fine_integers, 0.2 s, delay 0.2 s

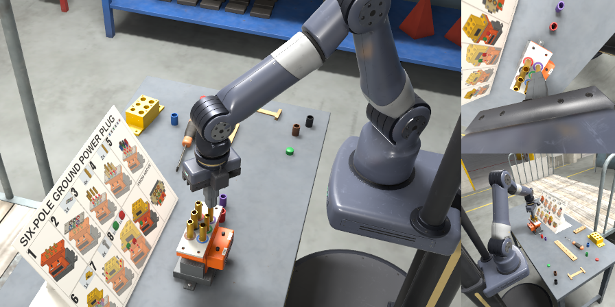R 412 307 998, 0 0 -100, -71 -71 0, 0. Base. Camera 187 1100 1893, 17 -72 -68, -96 -27 4
41203,30659,99807,29006,-12049,-33,0,0,0,0

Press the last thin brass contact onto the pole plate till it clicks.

41149,30582,98888,29016,-12056,-46,0,-13,-5,0
